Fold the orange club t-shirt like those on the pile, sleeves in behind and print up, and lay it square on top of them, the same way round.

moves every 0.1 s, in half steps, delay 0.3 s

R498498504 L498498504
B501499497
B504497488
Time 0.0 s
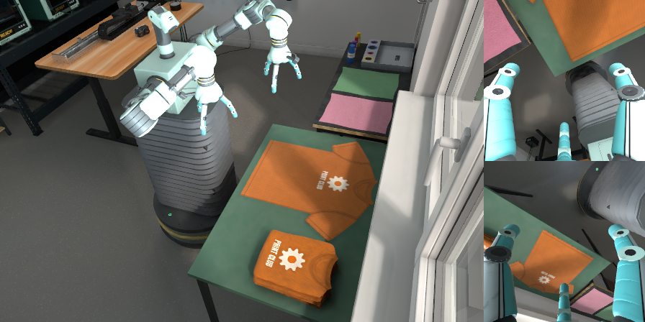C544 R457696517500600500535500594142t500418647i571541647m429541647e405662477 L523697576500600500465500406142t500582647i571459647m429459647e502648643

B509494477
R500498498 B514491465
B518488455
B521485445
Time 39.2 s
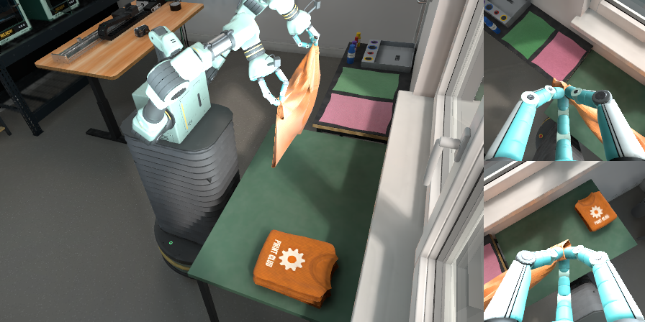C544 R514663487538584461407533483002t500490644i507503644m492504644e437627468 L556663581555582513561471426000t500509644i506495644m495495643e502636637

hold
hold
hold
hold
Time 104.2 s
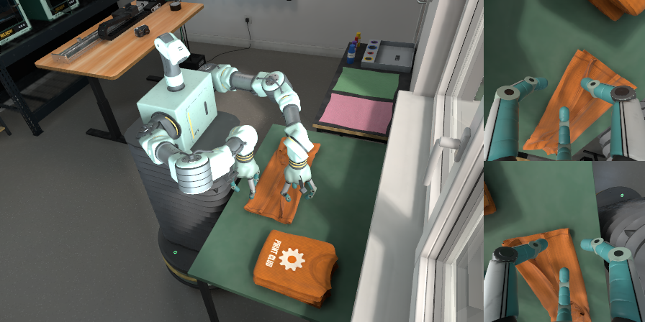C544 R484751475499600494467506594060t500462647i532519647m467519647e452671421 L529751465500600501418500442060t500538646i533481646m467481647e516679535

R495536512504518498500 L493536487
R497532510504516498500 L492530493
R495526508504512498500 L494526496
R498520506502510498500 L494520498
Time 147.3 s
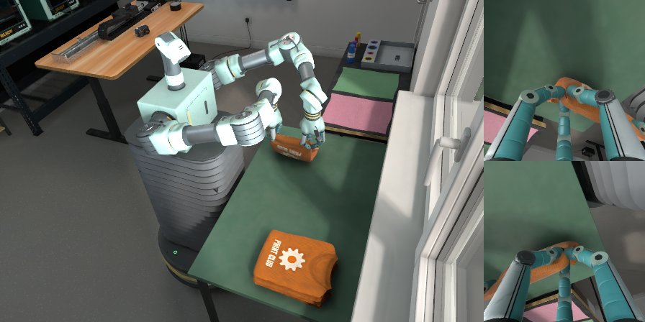C544 R511740538502600505488495599004t500489645i506503643m491506644e488671470 L549740522502600505420505440005t500513645i507497643m491495643e534665587

R505442510 L505442510
R506442506500498500500 L505442508500498500500
R504442502500496500500 L508442507500496500500
R504442498500492500500 L508442507500492500500
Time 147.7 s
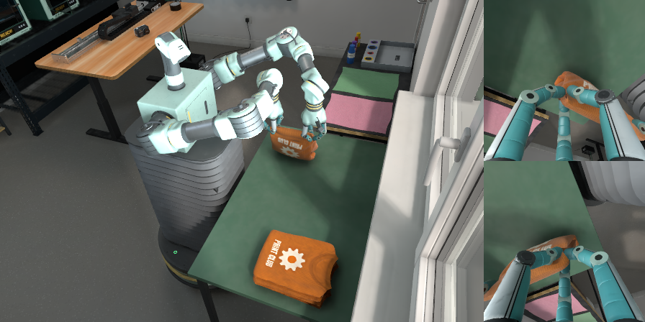C544 R512732540502600505488496599004t500489645i506503643m491506644e487666472 L551732524502600505420505440005t500513645i507498643m491495643e533661588

R504442494500490498500 L509442509500490500500
R505446490500486500500 L511444509500486500500
R505448488500484500500 L513448511500486500500
R507454486500484500500 L513454509500484500500
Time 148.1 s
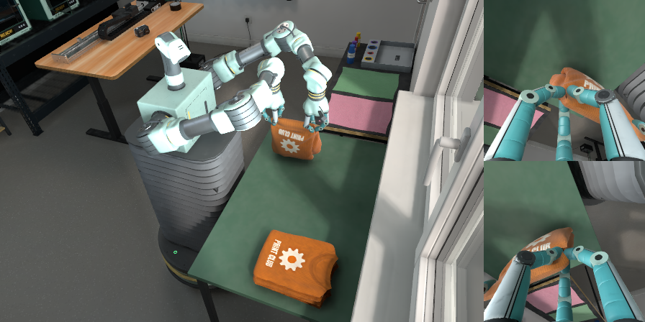C544 R513722541501600505485496599004t500489645i506503643m491506644e485660474 L552722525502600505422504438005t500513645i507498643m492495643e530656590

R507458484500484500500 L514460507500484500500
R507464480500482500500 L512464507500482500500
R506468476498480500500 L512466505500480500500
R504470470498478500500 L512470503500476500500
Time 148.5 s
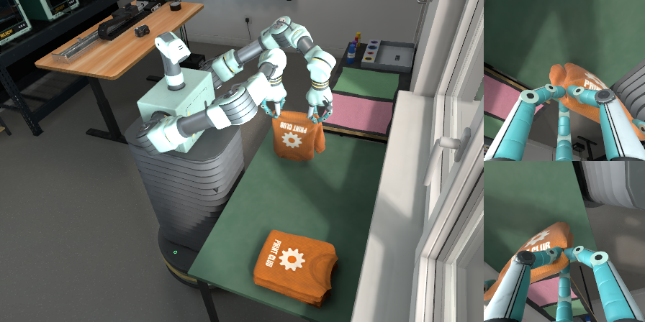C544 R515713539501600505476496597004t500489645i506504643m491506644e483655474 L555713527501600505427504431005t500513645i507498643m492495643e528652590

R506472466496476500500 L512470501498474500500
R507472458496472500500 L510472499496472500500
R507474456496470500500 L510472499494472500500
R507474452494470500500 L508476497494470500500
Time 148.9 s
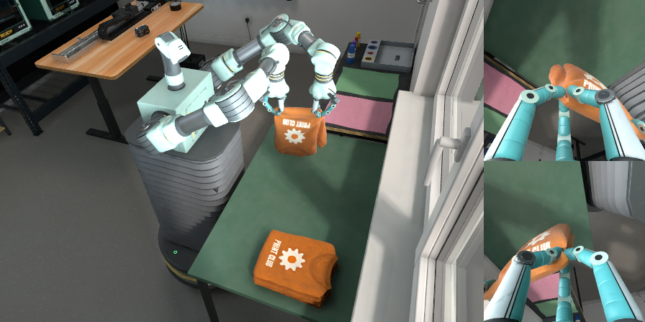C544 R517706535500600504463496593004t500489645i506504643m491506644e480650472 L558707528500600504438503421005t500513645i507498643m492495643e526649589

R510476449494468500500 L506476494494468500500
R510478447492468499500 L504478494494468500500
R510480445492466499500 L505478492494466498500t500485492
R512480445492466497500 L503480492492466497500
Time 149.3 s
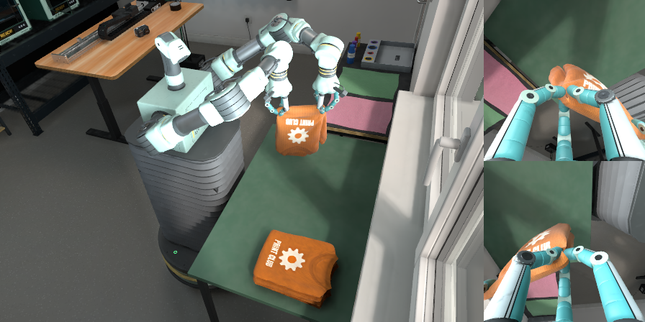C544 R519703528500600502449498586004t500489645i506504643m490506644e477648470 L560703528500600501451501413004t500513645i507498643m492495643e526648589

R512482445492466497500 L503482492492466497500
R514484445492468497500 L501484492492468497500
R514484447492468497500 L499486490492468497500
R516488449492470497500 L497486490494470498500
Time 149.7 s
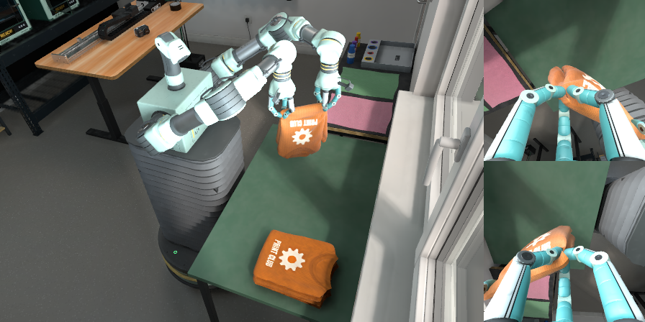C544 R521699517500600497430503571003t500489645i506504642m490506644e474644466 L562699527501600497473497404004t500513645i507498643m492495643e525648589

R516488451492470495500 L497488490494470498500
R516490451492472495500 L497490490494472496500
R516488451492472495500 L495490488492472495500
R515490453494472496500 L495490486492472495500
